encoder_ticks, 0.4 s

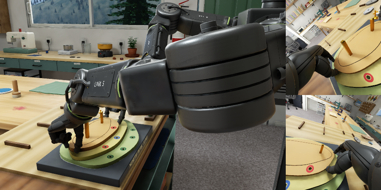R joints 103 -1 -120 103 55 -73 149, 486 94 69, 15 29 -95, 90 -43 1, 29, tips 10 13 104, 10 73 105, 5 37 61, -8 34 54, -18 33 49. L joints 89 73 -104 113 62 -41 44, 515 286 67, 0 -11 -99, -98 18 -2, 13, tips 7 -21 104, 12 -58 105, 6 -36 61, -8 -34 54, -18 -33 49. Torso joints 666. Base. Camera 197 739 366, 27 -92 -30, -96 -29 1
3223,2032,682,3215,2671,1216,3744,29,10,13,104,10,73,105,5,37,61,-8,34,54,-18,33,49,3056,2876,861,3329,2757,1581,2546,13,7,-21,104,12,-58,105,6,-36,61,-8,-34,54,-18,-33,49,666,0,0,2048

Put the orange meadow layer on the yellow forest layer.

3231,2051,683,3239,2667,1215,3745,34,13,8,104,12,70,105,5,37,62,-8,34,55,-18,33,50,3060,2887,864,3322,2780,1583,2519,18,8,-17,104,12,-60,105,5,-36,61,-8,-34,55,-18,-33,49,666,0,0,2048
